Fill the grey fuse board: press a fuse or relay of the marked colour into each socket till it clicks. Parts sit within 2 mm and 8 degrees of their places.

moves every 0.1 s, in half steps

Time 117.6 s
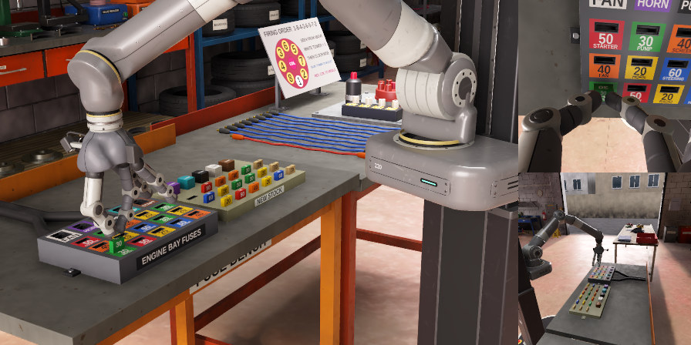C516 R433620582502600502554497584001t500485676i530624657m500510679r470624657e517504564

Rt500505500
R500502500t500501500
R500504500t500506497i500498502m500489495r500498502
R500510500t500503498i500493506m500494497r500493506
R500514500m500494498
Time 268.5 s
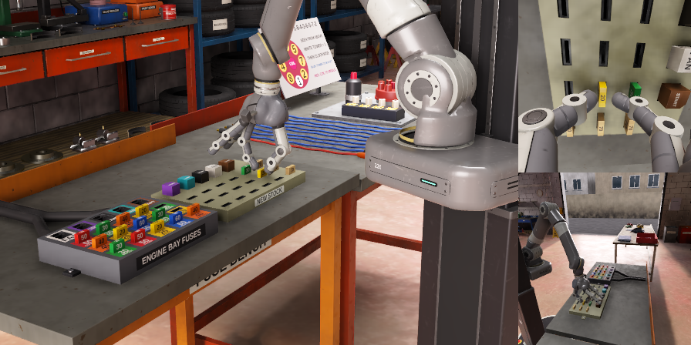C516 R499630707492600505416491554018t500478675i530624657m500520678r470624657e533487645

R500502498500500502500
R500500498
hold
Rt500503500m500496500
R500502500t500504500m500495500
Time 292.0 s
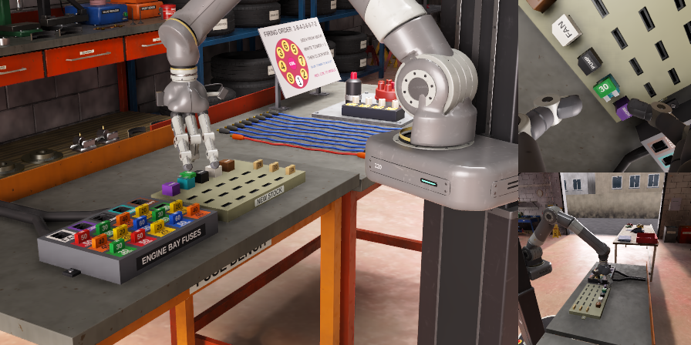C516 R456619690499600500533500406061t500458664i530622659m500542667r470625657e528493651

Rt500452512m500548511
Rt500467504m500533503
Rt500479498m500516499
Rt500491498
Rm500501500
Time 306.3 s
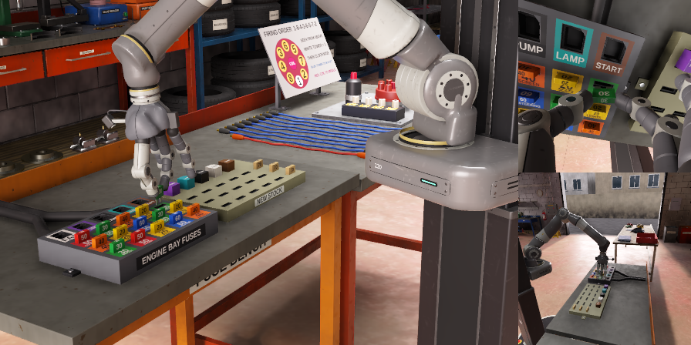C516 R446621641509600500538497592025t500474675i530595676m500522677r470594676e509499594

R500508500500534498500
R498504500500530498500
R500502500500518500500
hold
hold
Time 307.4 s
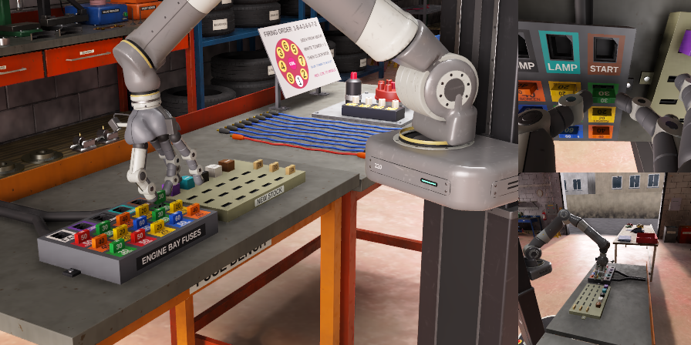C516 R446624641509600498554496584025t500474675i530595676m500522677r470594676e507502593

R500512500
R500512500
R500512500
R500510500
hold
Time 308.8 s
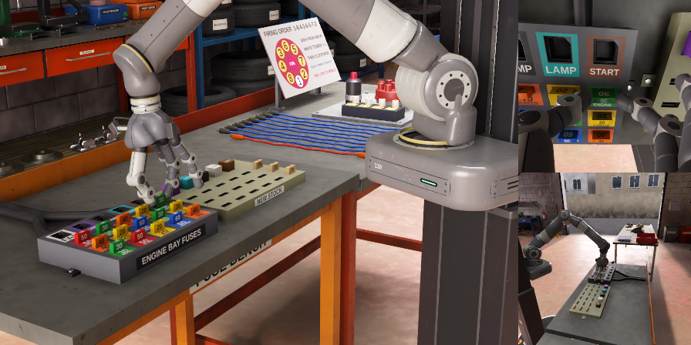C516 R446625641509600499554496584030t500472675i530595676m500525677r470595676e506502592

R502480500503500508500
R500472500503500508500
R500478500505500505500i500508496r500509496
R500490500505500505500i500516491m500501500r500518490
R498496500t500499501i500517490m500502501r500520488
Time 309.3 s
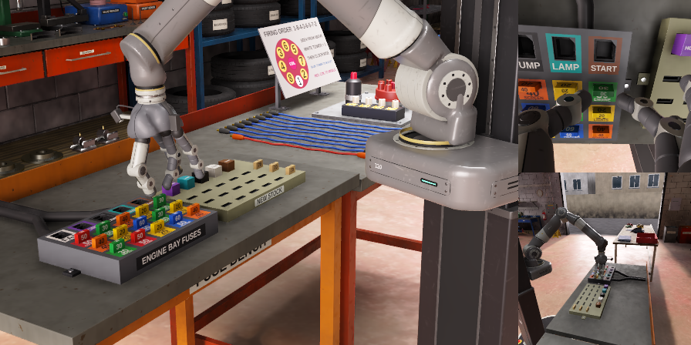C516 R446620641502600503554496584030t500471675i530603672m500525677r470603672e511498590

Ri500516489r500518488
Ri500514490r500512491
Ri500510492r500508494
Rt500504500i500507494m500496500r500505496
Rt500505500m500495500
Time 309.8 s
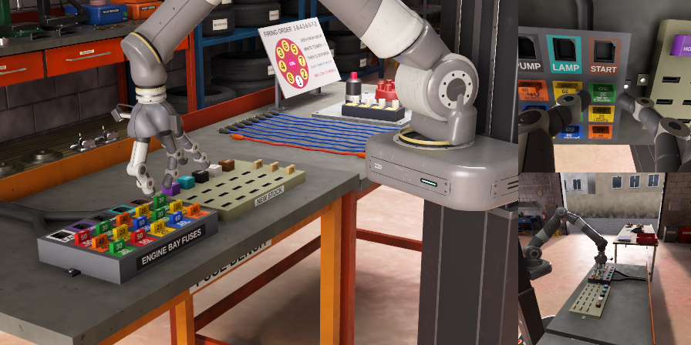C516 R445620641502600503554496584032t500471676i530623659m500527678r470624658e511497590

Rt500505500m500495500r500501499
Rt500505500m500495500
Rt500505500m500495500
Rt500505500m500495500
Rt500505500m500495500
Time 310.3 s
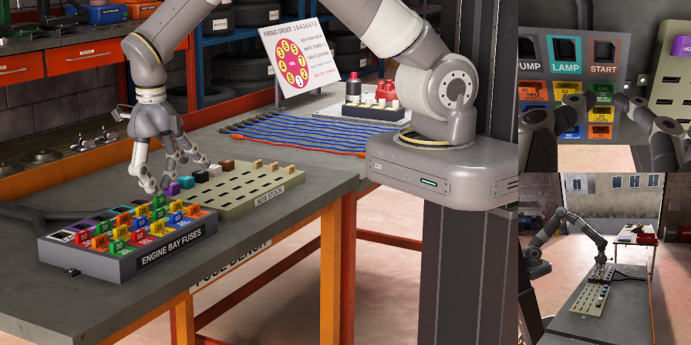C516 R445620641502600503554496584017t500478676i530624657m500519678r470623659e511498590

Rt500505500m500495500
Rt500505500m500495500
Rt500505500m500495500
Rt500505500m500495500
Rt500505500m500495500
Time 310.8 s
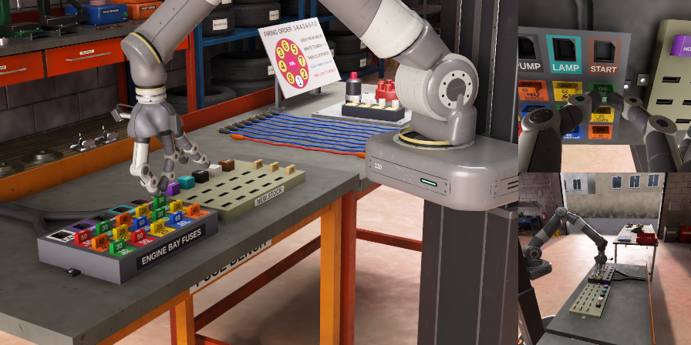C516 R445620641502600503554496584004t500485676i530624657m500512678r470623659e511498590

Rt500505500m500494500
Rt500505500
Rt500506498i500498502m500491496r500501499
R500502500t500509497i500493506m500487494r500495504
R500504500t500504498i500493506m500494497r500491507
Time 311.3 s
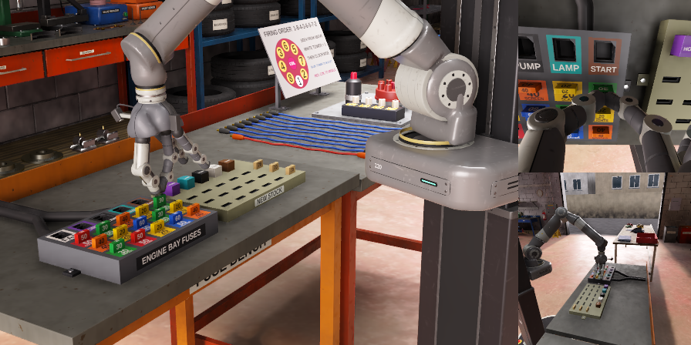C516 R445620641502600503554496584000t500489676i530623659m500508678r470621660e511498590

R500510500i500492506r500494505
R500514500t500503499i500492506m500495498
R500516500t500502499i500492506r500504497
R502520498t500510495i500495504m500483492
R502524498t500518491i500495503m500471484r500501499
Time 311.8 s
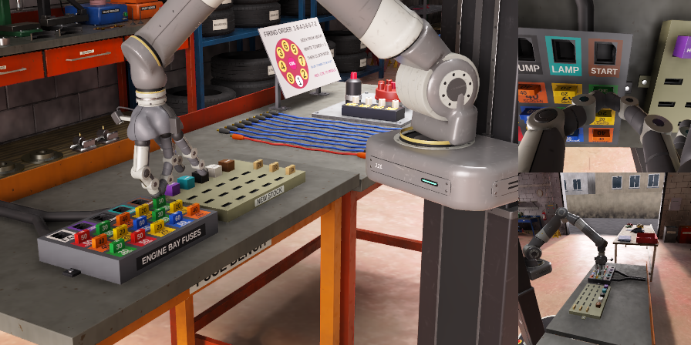C516 R445622641502600503554497584000t500490675i530611667m500508678r470615665e510498590

R500528498t500523488i500494504m500465479r500497502
R500526498i500493504r500495503
R500528498i500492505r500496502
Ri500493504r500499501
Ri500494503
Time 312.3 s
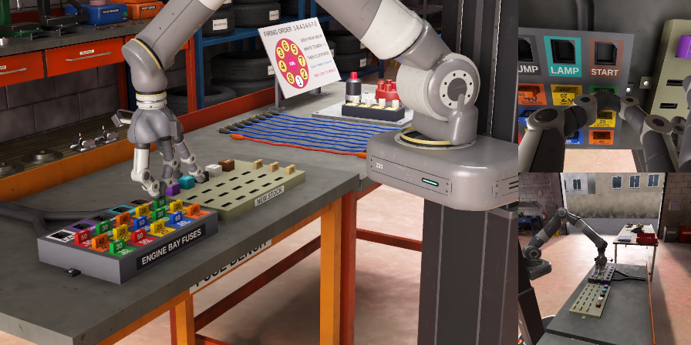C516 R445623641502600503555497584000t500492674i530602673m500508677r470605672e509499590

Ri500496502
Ri500496501r500502498
Rt500520490i500497501m500466480r500502499
R500520498t500510495i500505497m500478488r500505496
R500516498t500492500i500517491m500502497r500515489
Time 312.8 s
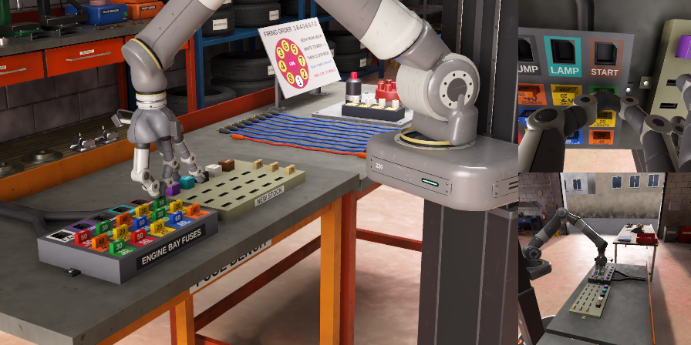C516 R445623641502600503554497584000t500492674i530597675m500508677r470605672e509499590

R500510498t500479502i500522487m500519501r500513490
R500504498t500478503i500521485m500521502r500519485
R500500498t500476504i500512490
R500496500t500483502i500508493m500511501
R503488504t500494500m500504500r500504496
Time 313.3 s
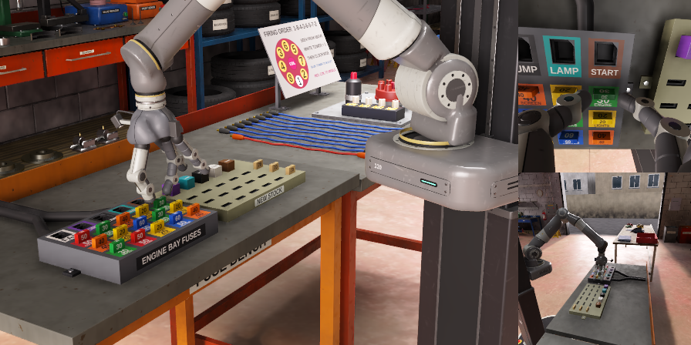C516 R445623641502600503554496584036t500469676i530622659m500528678r470624657e510499590

R504486510500498500500t500499500m500501500
R507488521500484500500t500502500
R512490535500470500500
R518494548500464500500
R521498555500464500500
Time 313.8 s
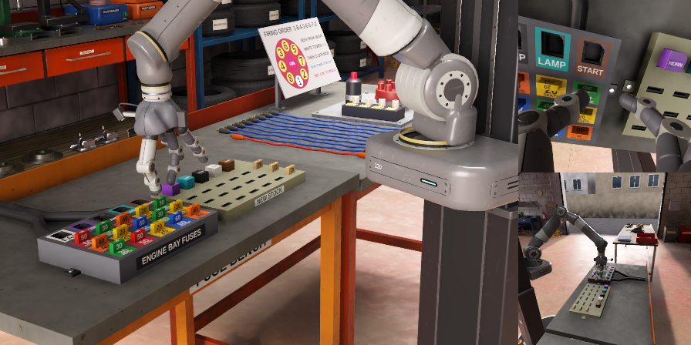C516 R448620649502600504537496593038t500468676i530625657m500529678r470625657e511496596

R522500559500464500500
R522500559500464500500
R521498557500464500500
R522500559500464500500
R522500559500464500500
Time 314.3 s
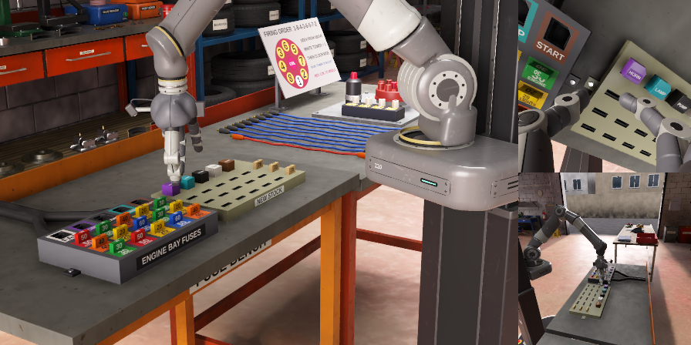C516 R454620665500600504502496600037t500469676i530625657m500529678r470625657e513493609

R520500560500464500500
R522500559500464500500
R521500557500466500500
R522498559500464500500
R522500559500464500500
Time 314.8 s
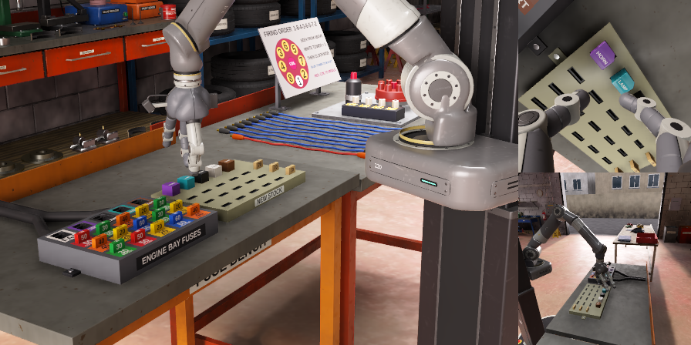C516 R460620682499600503467497594037t500469676i530625657m500529678r470625657e515492621

R521500557500464500500
R522500559500464500500
R520500560500464502500
R521502557500464502500
R521502557500464500500
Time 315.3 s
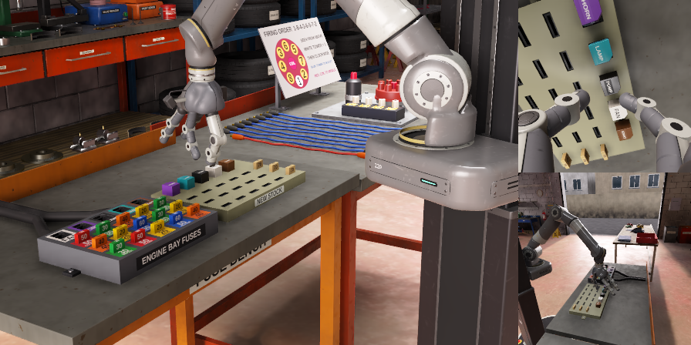C516 R466620698498600502436497577037t500469676i530625657m500529678r470625657e518493634

R519508558500466500500
R518522550500466500500
R514532538502466500500
R507534521502480500500
R503530506500494502500
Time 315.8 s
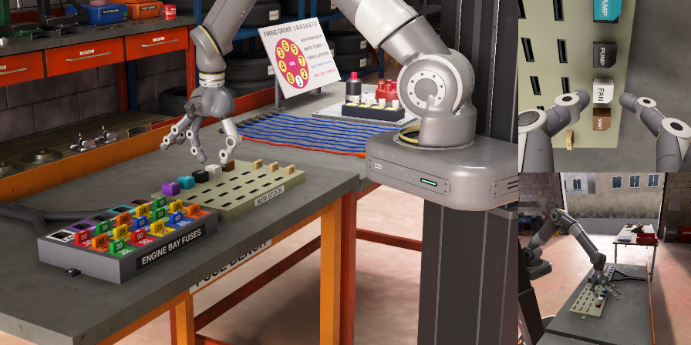C516 R470626710498600502416497555037t500469676i530625657m500529678r470625657e518498645

R502522500
R500512500
hold
hold
hold
R500502500t500504500m500495500
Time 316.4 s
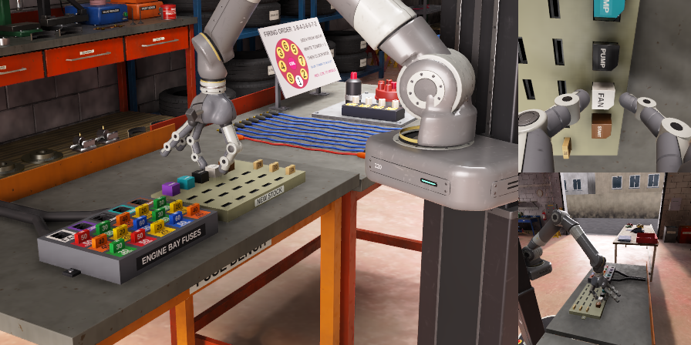C516 R470629710497600502416496554037t500469676i530625657m500529678r470625657e518499646

Rt500505500
Rt500505500m500494500
Rt500505500m500494500
R502500500t500505500m500494500
Rt500501500m500499500
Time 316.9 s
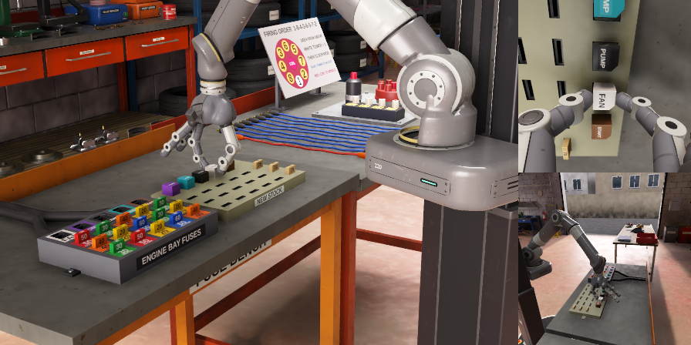C516 R470630710497600502416496554026t500474676i530625657m500523679r470625657e518499647

Rt500506498i500497502m500490496r500497503
Rt500512495i500493506m500480492r500493506
Rt500517493i500493506m500473488r500493506
R500498500i500492506r500492506
R500484500t500517494i500492506r500492506
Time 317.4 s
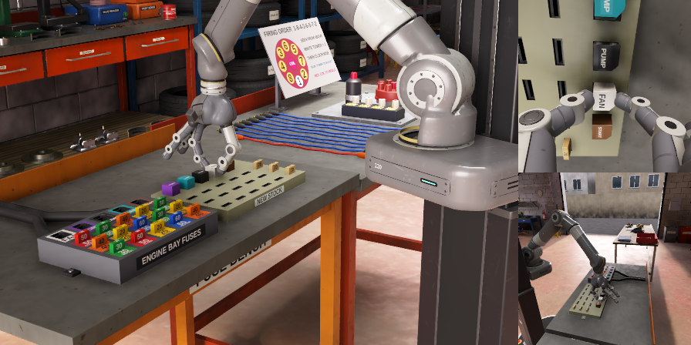C516 R470630710497600502416496554023t500475675i530618663m500522678r470618662e518499647

R500470500i500492506r500492506
R498460498i500492505r500492505
R494454491i500492505r500492505
R481458467i500492505r500492505
R464468441i500492505r500492505
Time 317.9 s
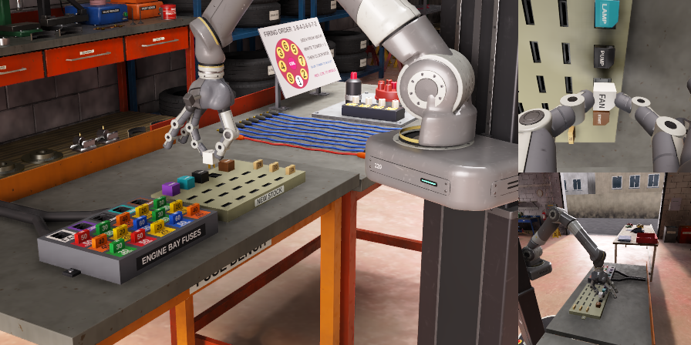C516 R468619707496600502416496554023t500476675i530606671m500522678r470606670e521494642

R453484422i500492504r500492505
R448494415500500498500i500493503r500493503
R448500413
R445500411i500496502r500497501
R445500411r500497501
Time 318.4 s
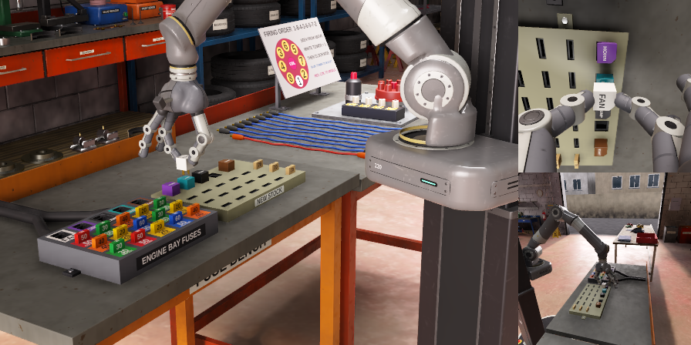C516 R454617684497600502416497555023t500476675i530596675m500522678r470597675e517492629

R446500413
R448500413
R448500413
R448500413
R446500413
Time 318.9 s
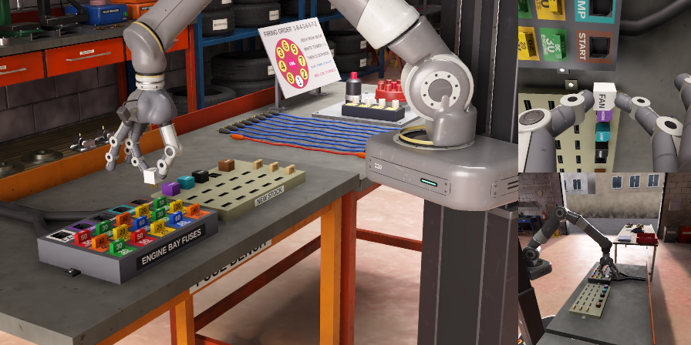C516 R439617660497600502416497555023t500476675i530594676m500522678r470595676e513494618

R447500411
R447500411
R446498413
R446498413
R448500413
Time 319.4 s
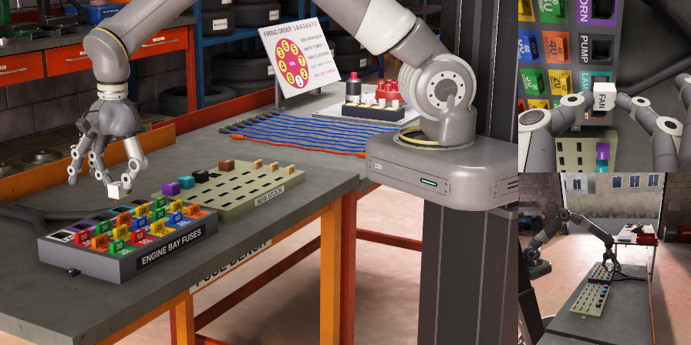C516 R423617635497600502416497555023t500476675i530594676m500522678r470595676e507499606

R448500413
R446500413
R448500413
R450500417
R454502424
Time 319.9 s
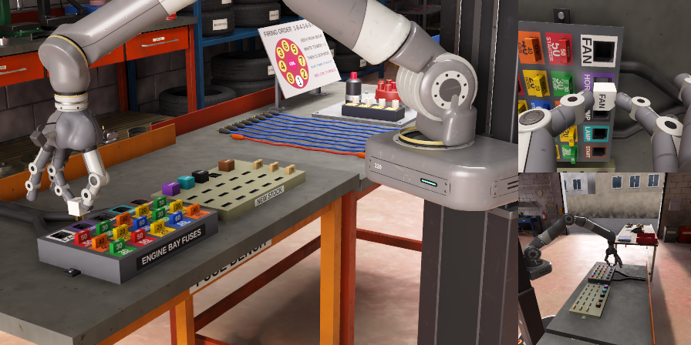C516 R409617611498600502416497555023t500476675i530594676m500522678r470595676e500509596

R465514443
R478524465
R489520483
R497514494
hold
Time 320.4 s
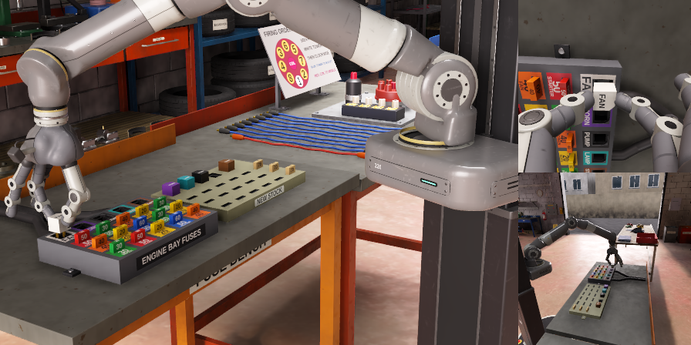C516 R403622602497600502416497554023t500476675i530594676m500522678r470595676e496516593

hold
hold
R500504500t500526489i500503499m500461480r500502499
R502506500t500535482i500502499m500449468
R502508500t500535482m500448467r500501500
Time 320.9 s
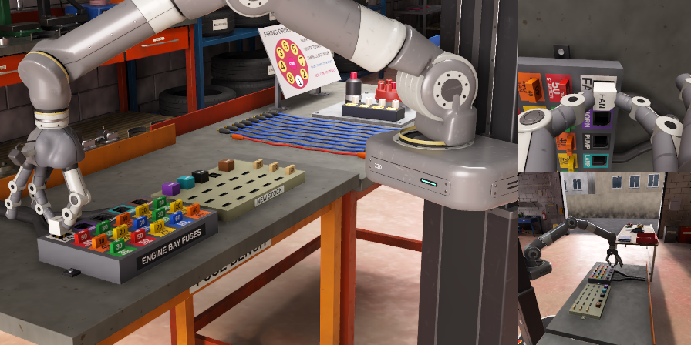C516 R403623602497600502416497555022t500476675i530596676m500521677r470595676e496516593

R502510500t500535482i500499500
R502512500m500447466r500499501
R504516497
R504520497
R504524497
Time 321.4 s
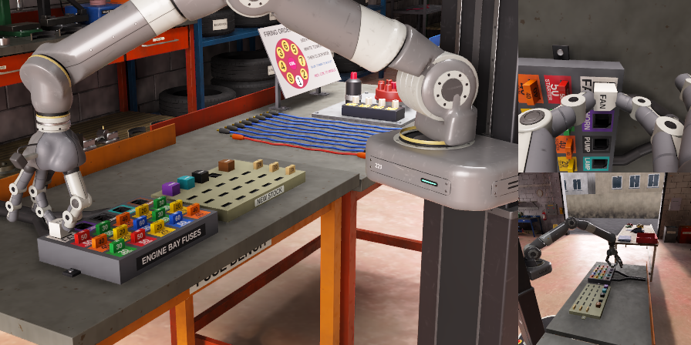C516 R403624602496600502416496554021t500477674i530595676m500522677r470595676e496516592

R504524497
R504530497
R506534497
R506536499
hold
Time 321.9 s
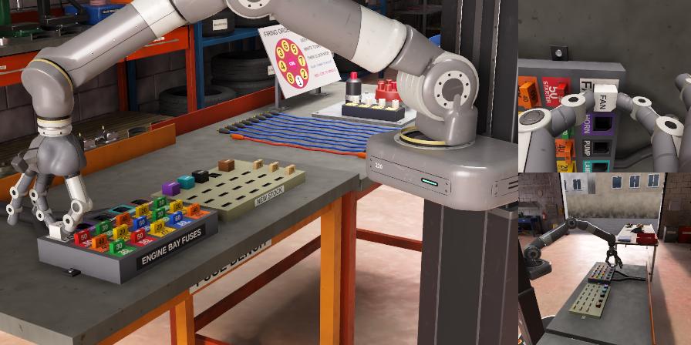C516 R404626602496600502416495554021t500478674i530595676m500522677r470595676e496517592

R504528497
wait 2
R504522499t500518493m500470488
R502516500t500499500m500499500
R502512500t500498500m500501500
R502506500t500498500m500502500
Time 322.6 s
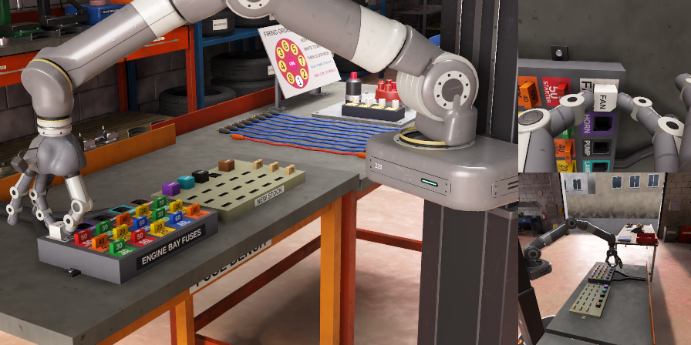C516 R404626602496600502416496554025t500476674i530595676m500524678r470595676e496517592

R500500500t500497500m500502500
R500492500t500497500
R500482500t500497500m500501500
R503474504t500499500
R514470522t500499500i500508496m500502500r500508496
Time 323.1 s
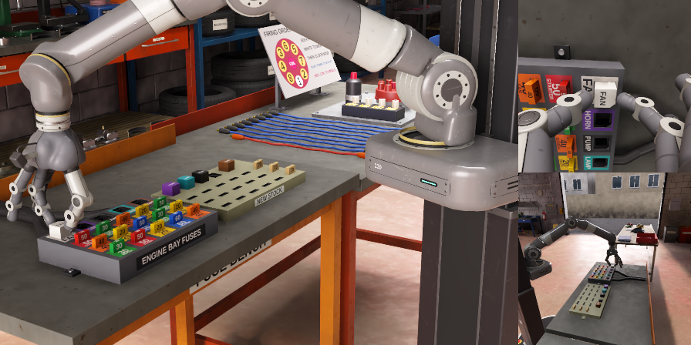C516 R404623602497600502416496554031t500472674i530595676m500526678r470595676e497515593

R525470545t500498501i500516491r500517491
R539478567t500497501i500517491m500502500r500517490
R550492583i500516490r500516489
R553500591i500514490r500513490
R553500589i500511491r500512491
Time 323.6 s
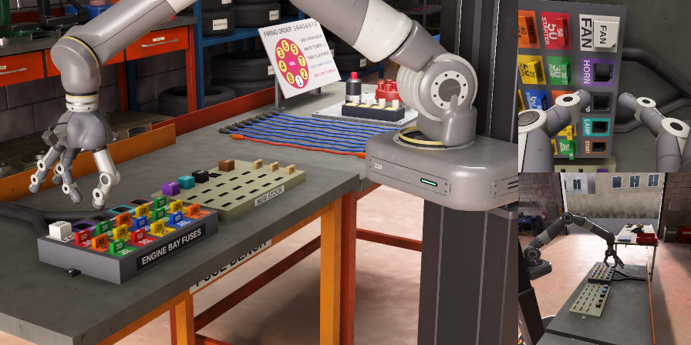C516 R415619621497600502416496554035t500470675i530616664m500528678r470616664e503504600

R553500589t500499501i500508493
R553500589r500504496
R553500591
R551500589i500501499r500501499
R551500589r500505496
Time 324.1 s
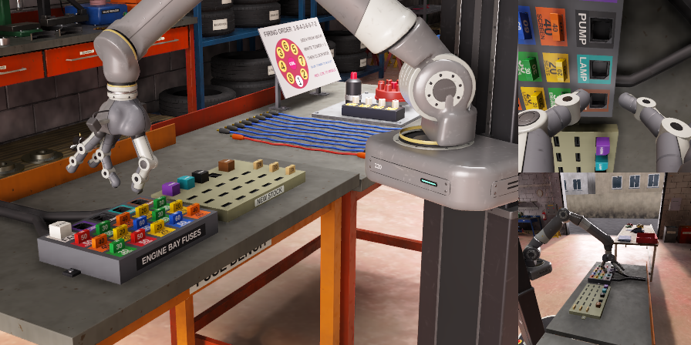C516 R430619646497600502416496554036t500469676i530624657m500528678r470620661e509497612

R553500589r500505496
R553500589
R553502589
R550512583
R542526570
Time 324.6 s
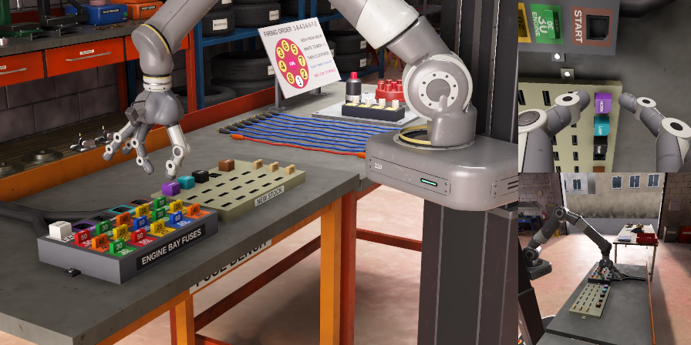C516 R444620670497600502416497554036t500469676i530624657m500528678r470624658e513494623

R525540545
R511548518
R503536504
R500520500
hold
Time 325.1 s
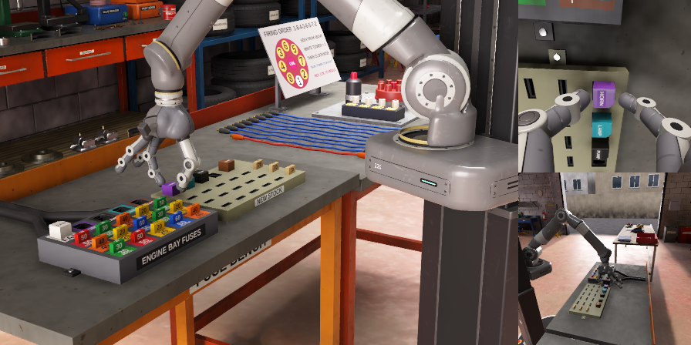C516 R448629676497600502416497554036t500469676i530624657m500528678r470624658e510498628

hold
hold
R500502500t500505500m500496501r500501499
hold
Rt500505500m500496500
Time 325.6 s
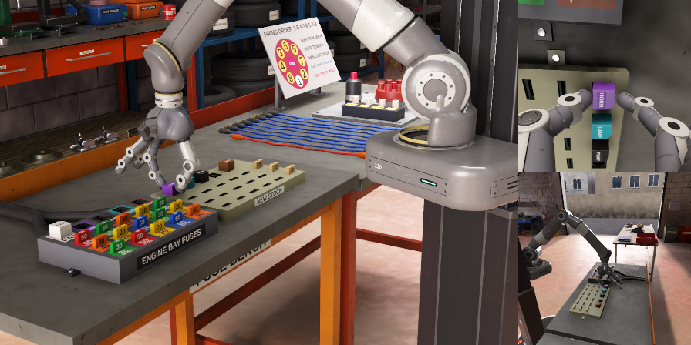C516 R448630676497600502416497554030t500472676i530624657m500526679r470623659e510498628

R500500500t500505500m500494500
Rt500501500m500494500
hold
Rt500507498i500498502m500491497r500501499
Rt500514495i500495504m500483492r500497502
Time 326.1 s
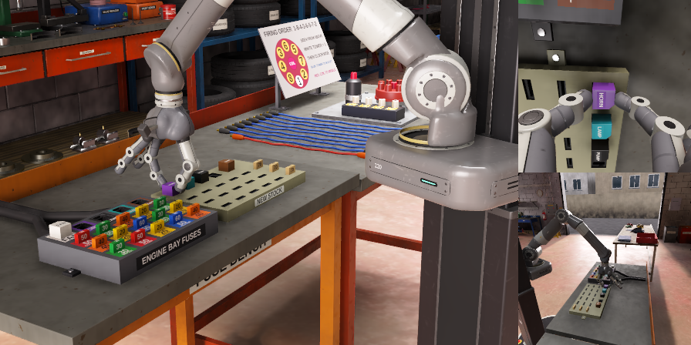C516 R448630677497600502416497554025t500474676i530624658m500522679r470622659e510498628

Rt500520492i500493506m500475488r500493505
R500498500t500519493i500492506r500491507
R500486500i500492506m500475489r500494505
R500470500i500492506r500497502
R499458496i500492505
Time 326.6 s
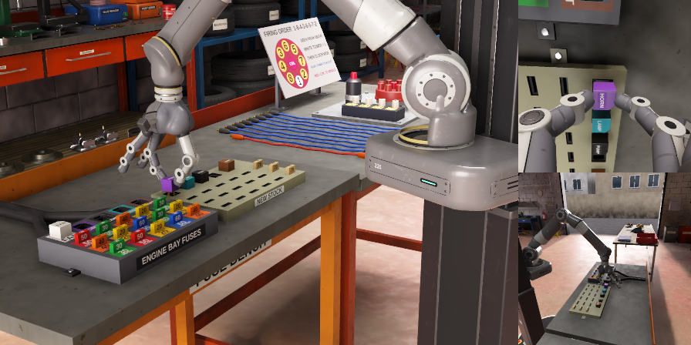C516 R448626677497600502416496554023t500475675i530612666m500521678r470609669e512497628

R494454489i500492505r500499501
R478458465i500492505r500496502
R464468437i500492505
R453484418i500492504
R447494411i500492504r500495502
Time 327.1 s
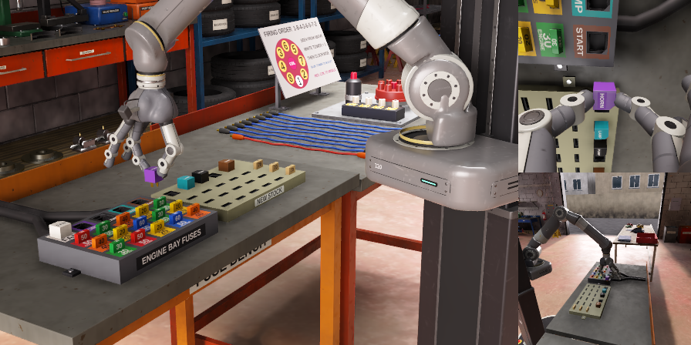C516 R439617661497600502416496554023t500475675i530600673m500521678r470605672e513494620

R447500409i500493504r500494503
R447500407
R447500407r500494503
R447500409
R447500409
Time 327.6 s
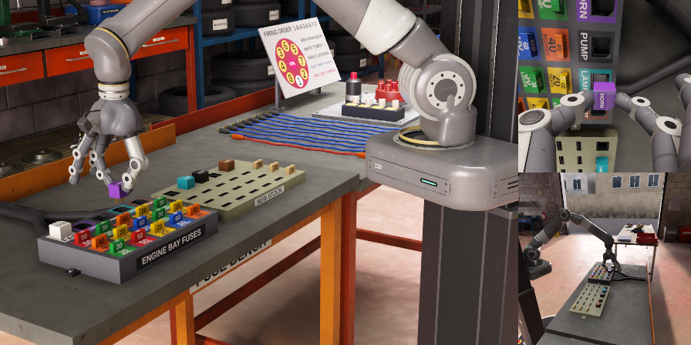C516 R424617636498600502416497555023t500475675i530595677m500521678r470597676e508498608

R447500409
R449500411
R453502420
R464512441
R478524463
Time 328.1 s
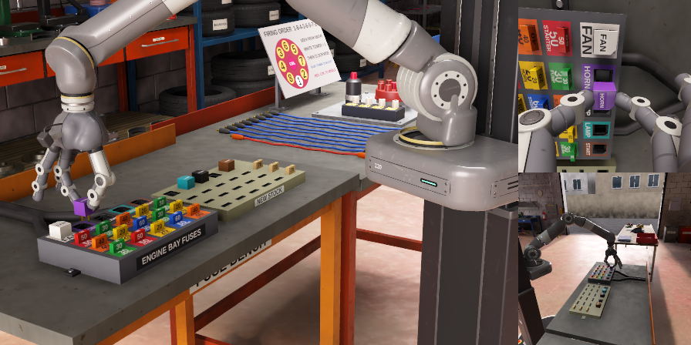C516 R412619615498600502416497554023t500475675i530595677m500521678r470596676e502506598

R489522482
R497514494
hold
hold
hold
R500504500t500527488i500502499m500461480r500501499
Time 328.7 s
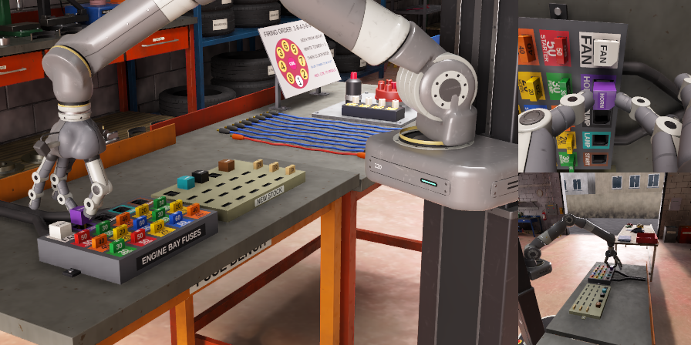C516 R411622614497600502416497554023t500475675i530595677m500521678r470596676e500509597

R500508500t500536482m500449468
R502510500t500537481i500501499m500448467r500499500
R502508500
R502512498i500499500
R504516497
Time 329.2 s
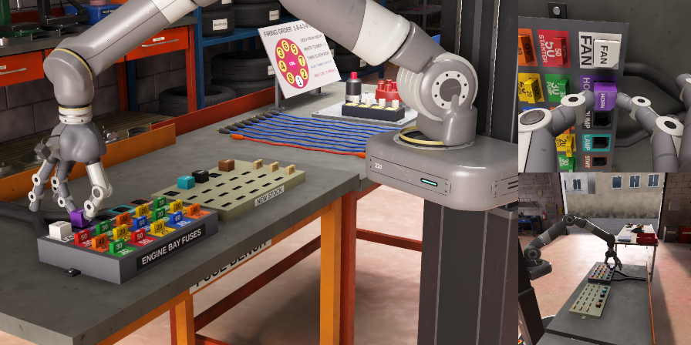C516 R411623614497600502416496554021t500477675i530596676m500522677r470595676e500509597

R504520497
R504524497
R504524497
R504530497
R506534497
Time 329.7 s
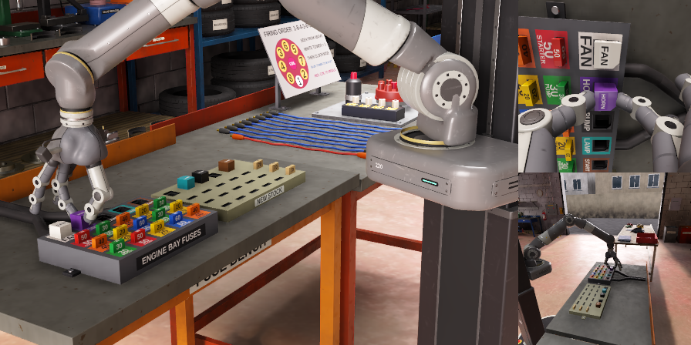C516 R411625614496600502416496555021t500478674i530595676m500522677r470595676e499510597

R506536497
hold
R504528497
hold
hold
R502522498t500518493m500470488
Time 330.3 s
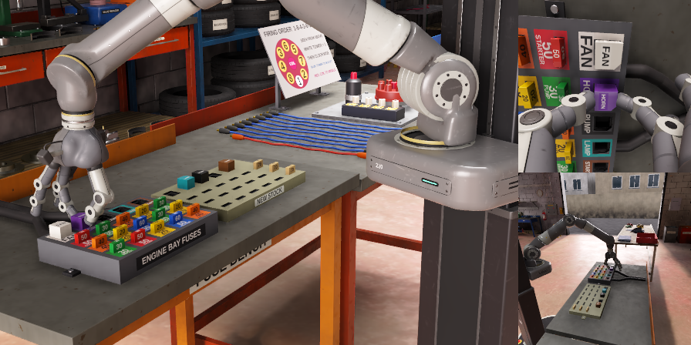C516 R411626613496600502416495554021t500478674i530595676m500522677r470595676e499510597

R502516498t500499500m500499501
R502512500t500499500m500501500
R502506500t500498500m500502500
R500500500t500497500m500502499
R500490500t500496500
